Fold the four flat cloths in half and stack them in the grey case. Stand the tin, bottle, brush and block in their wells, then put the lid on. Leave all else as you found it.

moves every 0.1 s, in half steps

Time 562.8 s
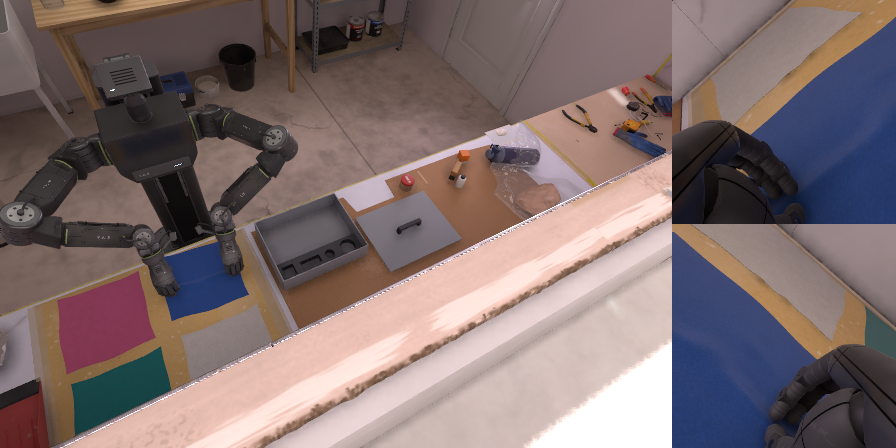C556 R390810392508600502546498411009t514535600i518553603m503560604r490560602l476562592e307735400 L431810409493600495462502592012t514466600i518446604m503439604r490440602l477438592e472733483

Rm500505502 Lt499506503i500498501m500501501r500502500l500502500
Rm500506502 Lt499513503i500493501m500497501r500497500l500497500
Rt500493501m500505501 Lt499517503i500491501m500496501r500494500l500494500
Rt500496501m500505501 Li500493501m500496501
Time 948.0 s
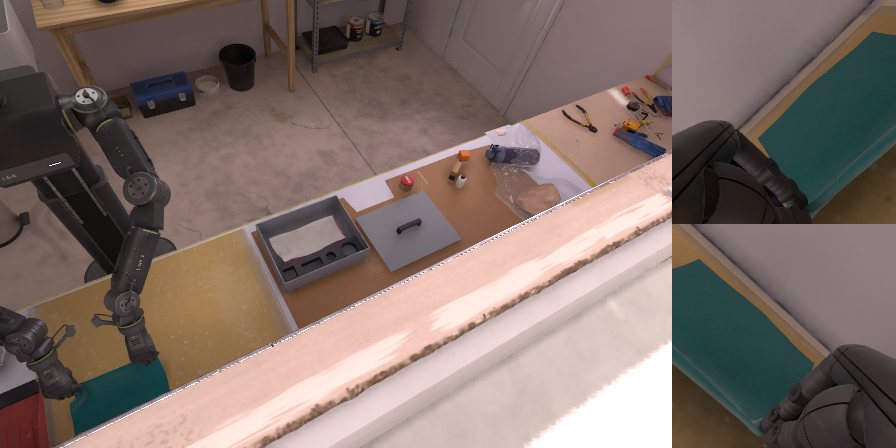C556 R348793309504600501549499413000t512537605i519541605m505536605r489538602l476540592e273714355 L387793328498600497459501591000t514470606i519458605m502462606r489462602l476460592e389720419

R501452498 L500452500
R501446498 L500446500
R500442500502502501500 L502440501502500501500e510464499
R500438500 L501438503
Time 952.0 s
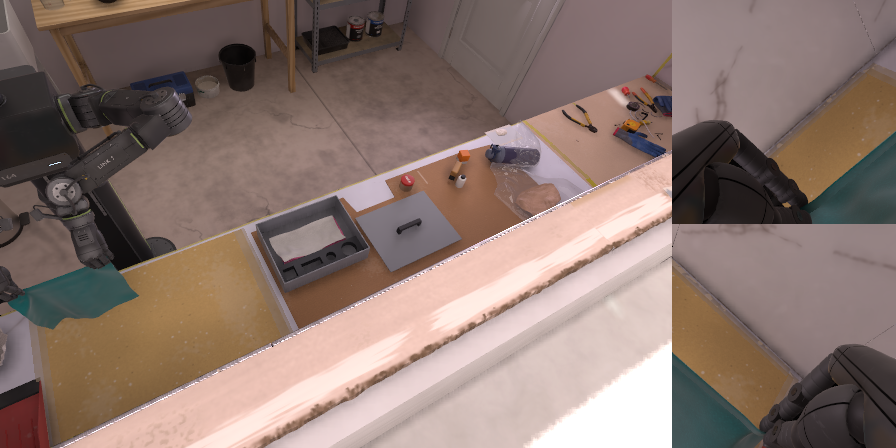C556 R329731348503600502551500414000t512537605i519541605m505536605r489538602l476540592e242672356 L368731368497600499455500589000t514470606i519458605m502462606r489462602l476460592e408675447

hold
hold
hold
hold
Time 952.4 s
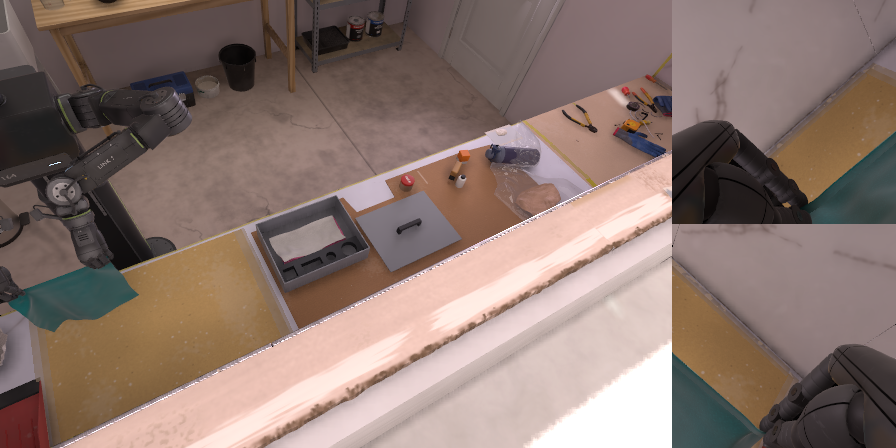C556 R330731348503600502551500414000t512537605i519541605m505536605r489538602l476540592e242672356 L368731368497600499455500589000t514470606i519458605m502462606r489462602l476460592e408675447

hold
hold
hold
hold
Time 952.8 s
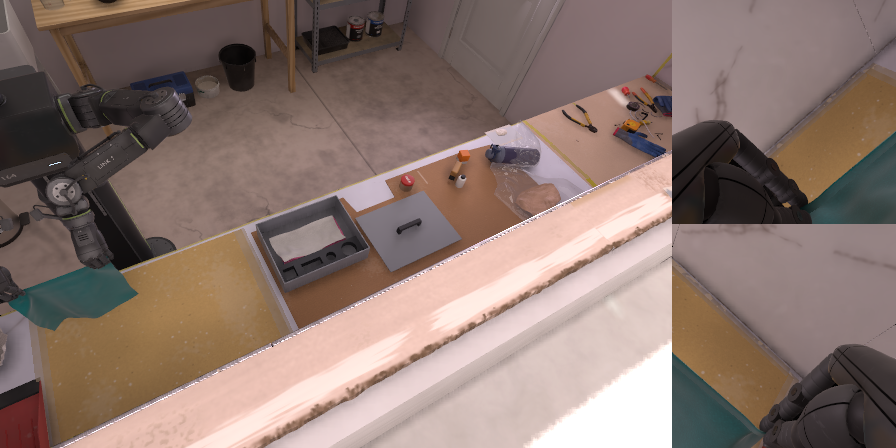C556 R330731348503600502551500414000t512537605i519541605m505536605r489538602l476540592e242672356 L368731368497600499455500589000t514470606i519458605m502462606r489462602l476460592e408675447

hold
hold
hold
hold
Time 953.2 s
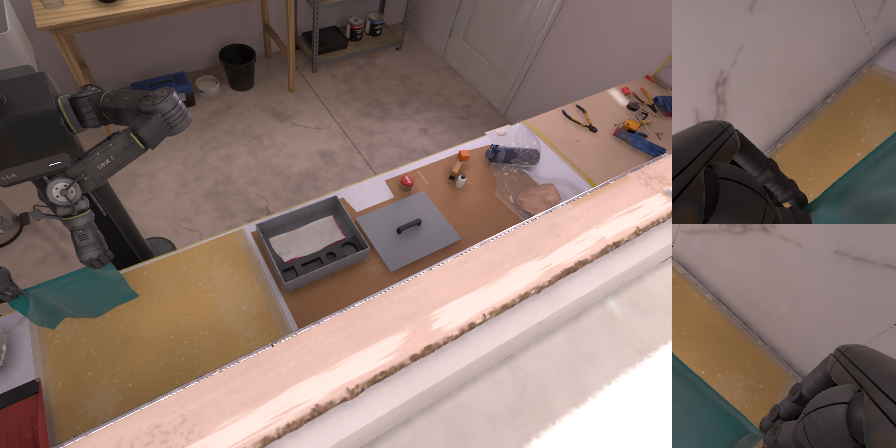C556 R330731348503600502551500414000t512537605i519541605m505536605r489538602l476540592e242672356 L368731368497600499455500589000t514470606i519458605m502462606r489462602l476460592e408675447

hold
hold
hold
hold
hold
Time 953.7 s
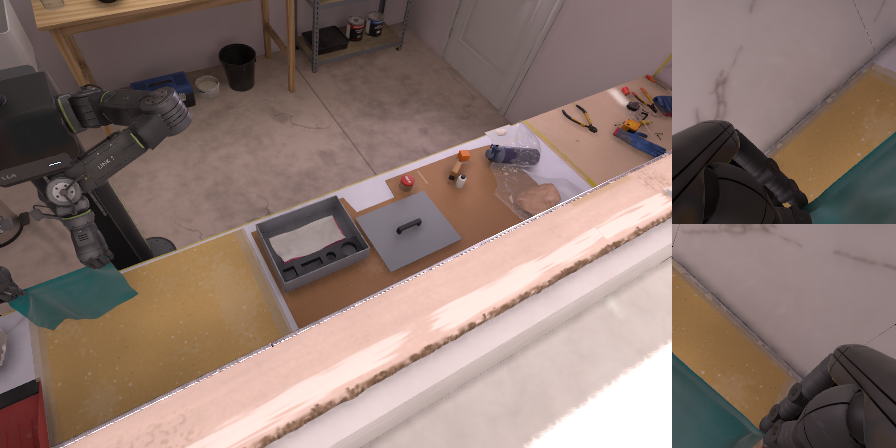C556 R330731348503600502551500414000t512537605i519541605m505536605r489538602l476540592e242672356 L368731368497600499455500589000t514470606i519458605m502462606r489462602l476460592e408675447

hold
hold
hold
hold
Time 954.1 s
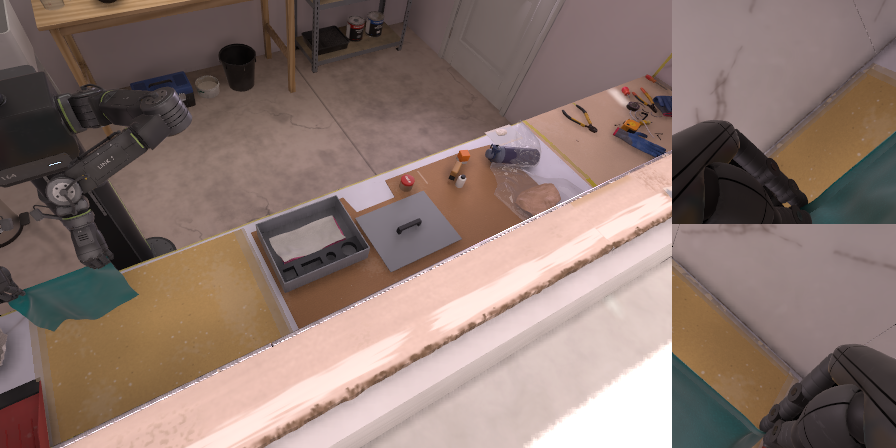C556 R330731348503600502551500414000t512537605i519541605m505536605r489538602l476540592e242672356 L368731368497600499455500589000t514470606i519458605m502462606r489462602l476460592e408675447

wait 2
B500501500
B500505500
B500512500
B499518501
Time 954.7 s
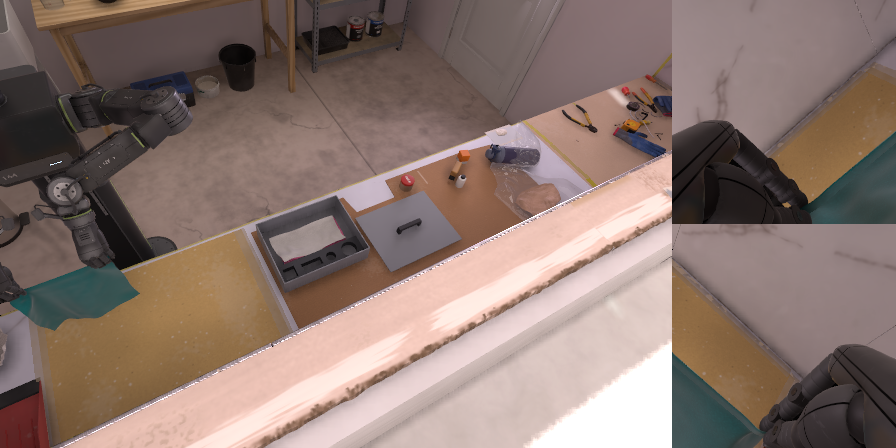C556 R330731348503600502551500414000t512537605i519541605m505536605r489538602l476540592e244672357 L368731369497600499455500589000t514470606i519458605m502462606r489462602l476460592e410675448

B499524501
B499529501
B499535501
B499540501
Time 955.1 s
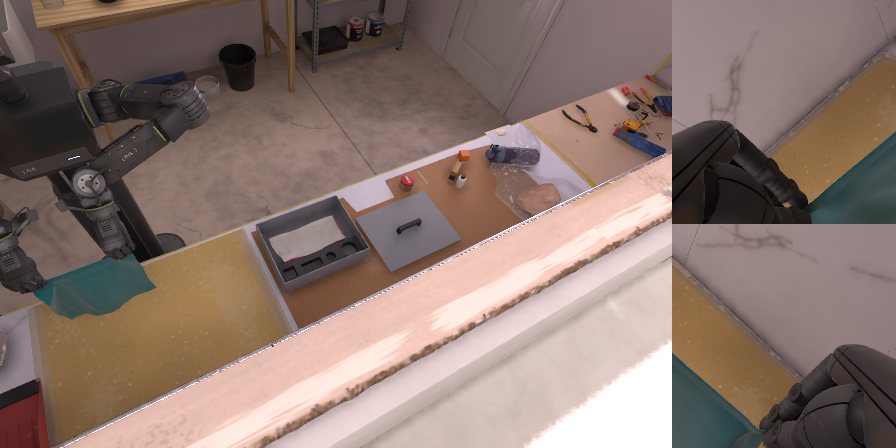C556 R343731355503600502552500414000t512537605i519541605m505536605r489538602l476540592e255672364 L381731376497600499454500589000t514470606i519458605m502462606r489462602l476460592e420675455

B499545501
B498549502
B498553502
B498557502
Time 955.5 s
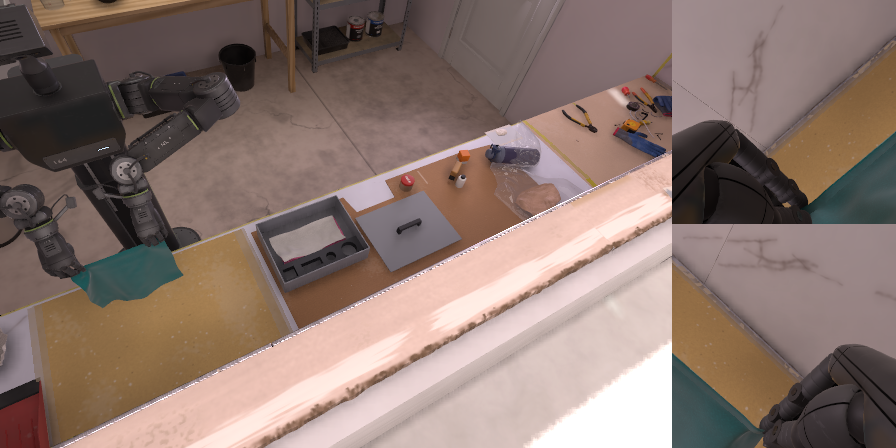C556 R361731366503600502552500415000t512537605i519541605m505536605r489538602l476540592e274672374 L399731387497600499454500589000t514470606i519458605m502462606r489462602l476460592e439675467

B498560502
B498562502
B498565502
B498567502
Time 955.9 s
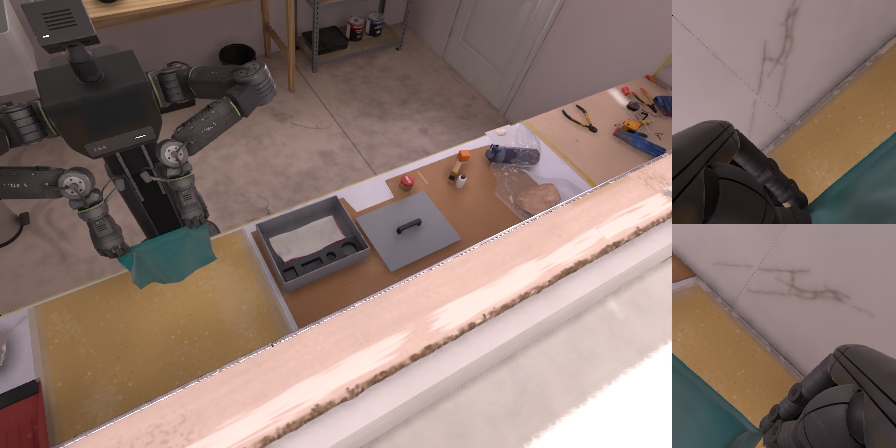C556 R385731381503600502553500415000t512537605i519541605m505536605r489538602l476540592e298672388 L423731402497600499453500588000t514470606i519458605m502462606r489462602l476460592e462675482

B498567502
B497568503
B497568503
B498567502
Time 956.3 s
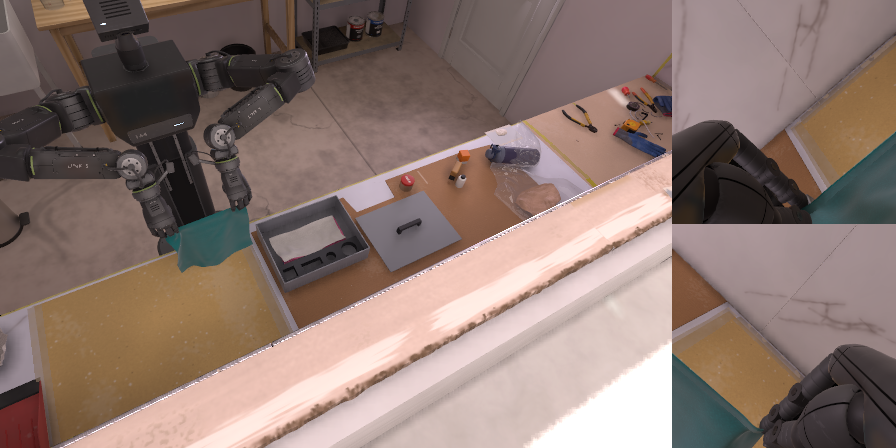C556 R412731397502600502553500415000t512537605i519541605m505536605r489538602l476540592e324672404 L450731419497600499453500588000t514470606i519458605m502462606r489462602l476460592e488675499

B498566502
B498565502
B498563502
B498560502
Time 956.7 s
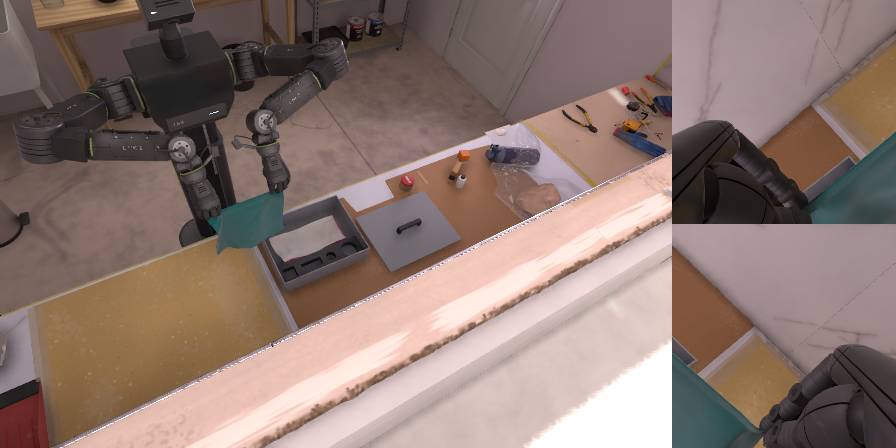C556 R437731413502600502554500416000t512537605i519541605m505536605r489538602l476540592e349672419 L475731434497600498452500588000t514470606i519458605m502462606r489462602l476460592e512675514

B498556502
B498552502
B498549501
B499544501
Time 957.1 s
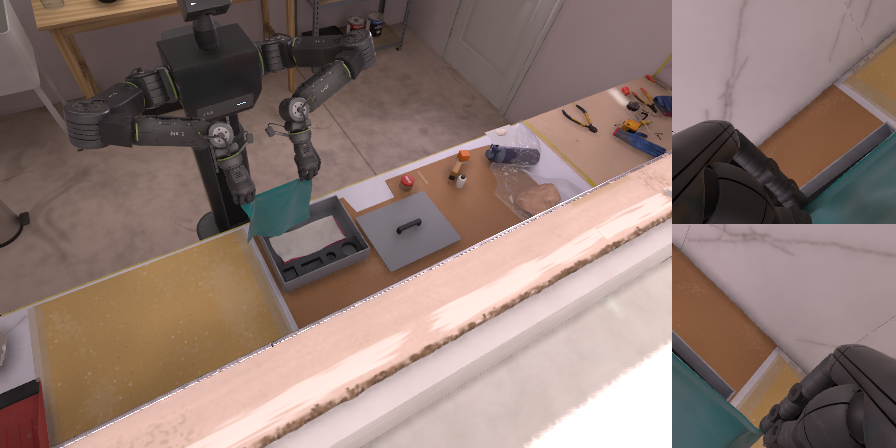C556 R457731426502600502554500416000t512537605i519541605m505536605r489538602l476540592e369672431 L495731448497600498452500588000t514470606i519458605m502462606r489462602l476460592e532675528

B499539501
B499534502
B499529501
B499523501
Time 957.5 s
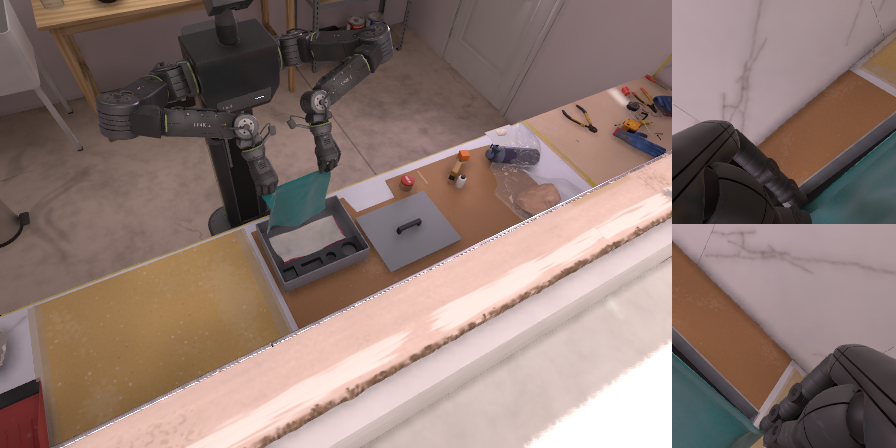C556 R471731434502600502555500416000t512537605i519541605m505536605r489538602l476540592e383672439 L508731456497600498451500587000t514470606i519458605m502462606r489462602l476460592e545675536

B499517500
B500511500
hold
hold
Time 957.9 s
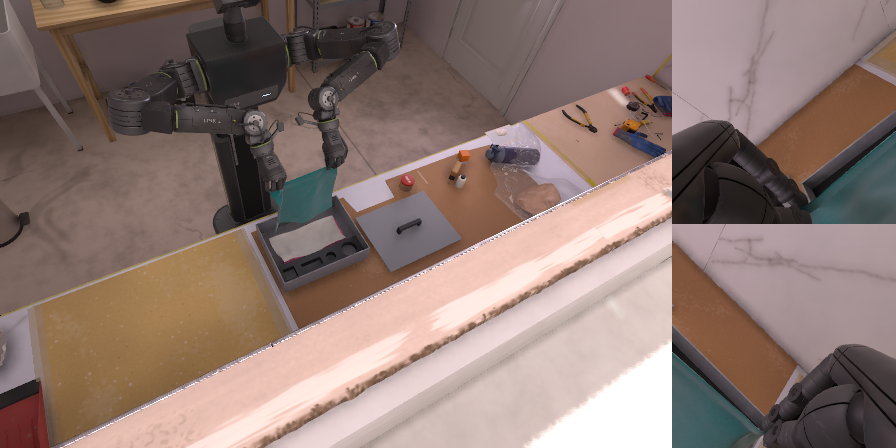C556 R475731437502600502555500416000t512537605i519541605m505536605r489538602l476540592e387672442 L513731459497600498451500587000t514470606i519458605m502462606r489462602l476460592e549675539

hold
hold
hold
hold
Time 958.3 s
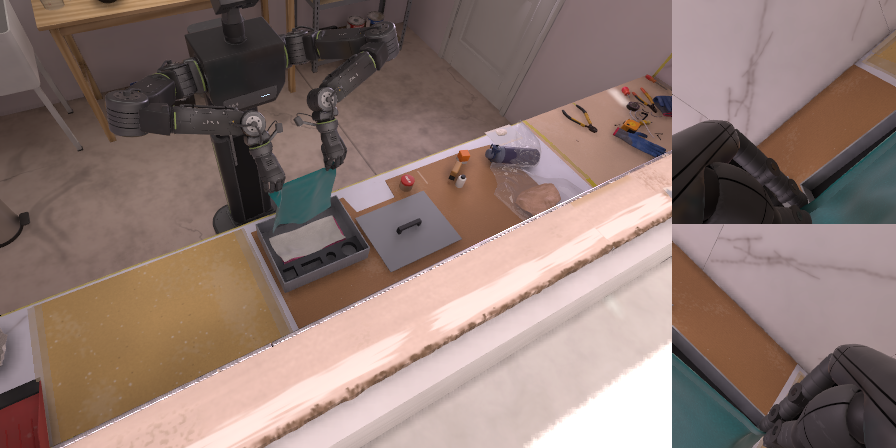C556 R475731437503600502555500416000t512537605i519541605m505536605r489538602l476540592e387672442 L512731459497600499451500587000t514470606i519458605m502462606r489462602l476460592e549675539

hold
hold
hold
hold
